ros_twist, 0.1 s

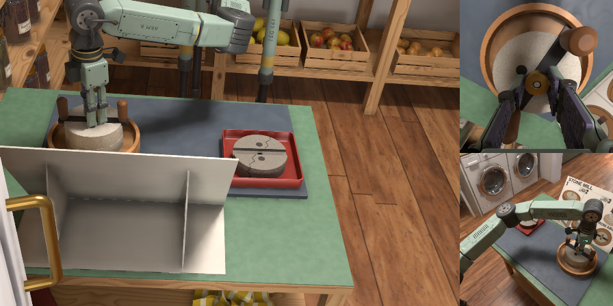R 781 -225 117, 0 1 -100, 71 71 0, 31. Camera 1773 158 886, -77 -5 -64, -14 99 10

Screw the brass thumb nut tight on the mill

twist: {linear: {x: 0.000, y: 0.001, z: 0.000}, angular: {x: 0.00, y: 0.00, z: 0.00}}
gripper: {position: 0.020}
